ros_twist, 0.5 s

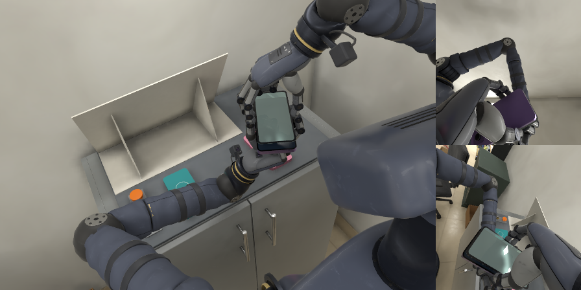R 385 3 318, 0 -1 -100, 37 93 -1, 66, tips 15 6 124, 24 87 125, 6 87 126, -10 41 63, -21 39 57. L 412 -8 285, 9 -3 100, 37 93 0, 65, tips 15 -7 124, 24 -87 126, 6 -87 125, -10 -43 56, -22 -42 51. Base. Camera -39 222 739, 67 -16 -72, -35 -93 -12

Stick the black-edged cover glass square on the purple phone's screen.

right_twist: {linear: {x: 0.000, y: 0.001, z: -0.016}, angular: {x: 0.00, y: 0.00, z: 0.00}}
right_gripper: {position: 0.051}
right_thumb: {thumb_x: 0.000, thumb_y: 0.000, thumb_z: 0.000}
right_index: {index_x: 0.000, index_y: 0.000, index_z: 0.000}
right_middle: {middle_x: 0.000, middle_y: 0.000, middle_z: 0.000}
right_ring: {ring_x: 0.000, ring_y: 0.000, ring_z: 0.000}
right_little: {little_x: 0.000, little_y: 0.000, little_z: 0.000}
left_twist: {linear: {x: 0.000, y: 0.000, z: 0.000}, angular: {x: 0.00, y: 0.00, z: 0.00}}
left_gripper: {position: 0.050}
left_thumb: {thumb_x: 0.000, thumb_y: 0.000, thumb_z: 0.000}
left_index: {index_x: 0.000, index_y: 0.000, index_z: 0.000}
left_middle: {middle_x: 0.000, middle_y: 0.000, middle_z: 0.000}
left_ring: {ring_x: 0.000, ring_y: 0.000, ring_z: 0.000}
left_little: {little_x: 0.000, little_y: 0.000, little_z: 0.000}
cmd_vel: {linear: {x: 0.000, y: 0.000}, angular: {z: 0.000}}
